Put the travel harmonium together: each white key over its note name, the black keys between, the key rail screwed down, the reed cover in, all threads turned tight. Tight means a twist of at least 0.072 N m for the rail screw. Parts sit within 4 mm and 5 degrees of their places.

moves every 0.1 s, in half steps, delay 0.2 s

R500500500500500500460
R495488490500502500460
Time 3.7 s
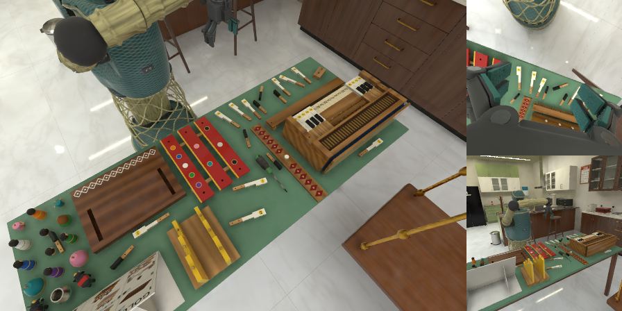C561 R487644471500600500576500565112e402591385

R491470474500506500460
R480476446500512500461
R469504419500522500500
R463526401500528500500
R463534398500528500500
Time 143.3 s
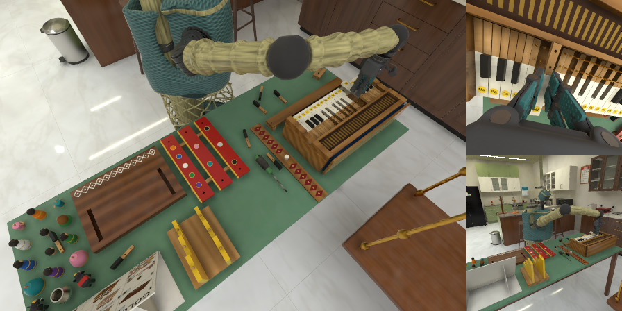C561 R637683437491599493420488441013e538604385

R500508500
R501508502
R501508502501500502500
R500508500505500504500
R500508500505500504500
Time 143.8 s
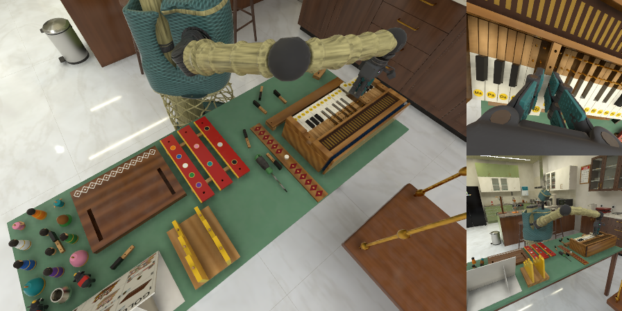C561 R637686437491599493420488441013e539605385

R500508500505500504500
R500506500501500502500
R500504500496500498500
R498502501495500496500
R498502501495500496500
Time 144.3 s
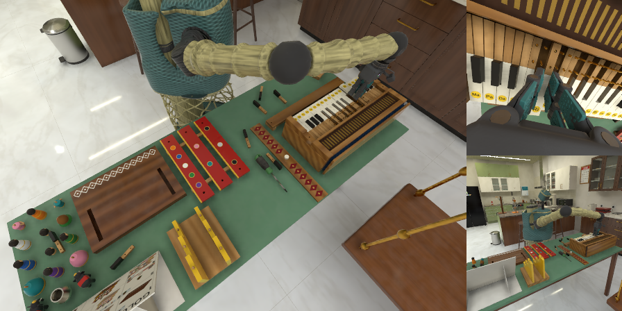C561 R637688437488599496420488441013e540607384

R500502500496500498500
hold
hold
R500500500500500500510
R500500500500500500506
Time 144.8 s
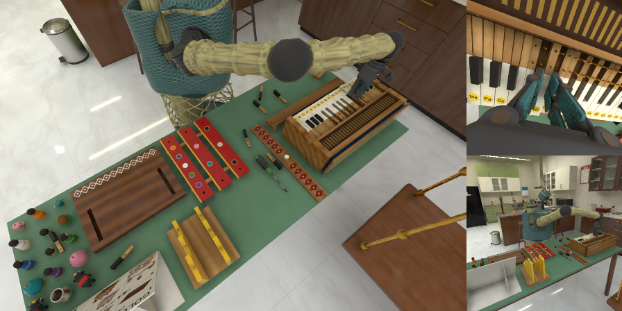C561 R637689437490599492420488441013e539606385

hold
hold
hold
hold
R502472503
R503442505
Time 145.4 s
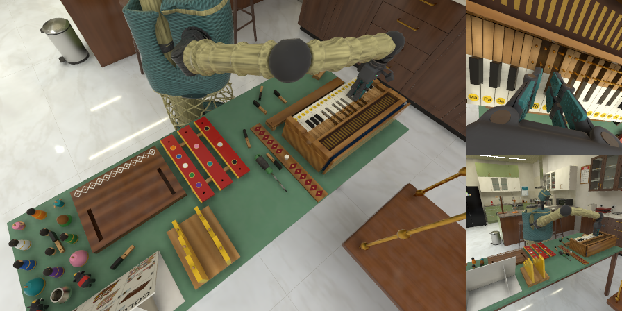C561 R637689437490599493420488441019e539606385

R500424504
R500424500
R499440498
R497458499
R499478498
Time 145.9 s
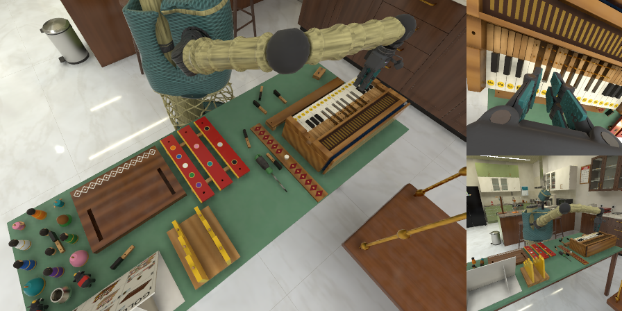C561 R638672437491599493420488441019e537600386

hold
hold
hold
B500500499
B498500492
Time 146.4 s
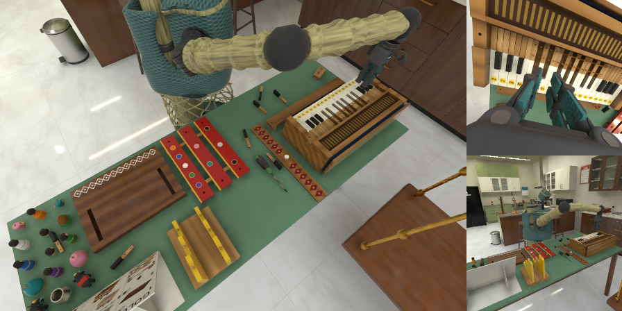C561 R637669437490599493420488441019e536598387

B493500477
B488500461
R493496497 B484501448
R496498498 B481501438
B479501434
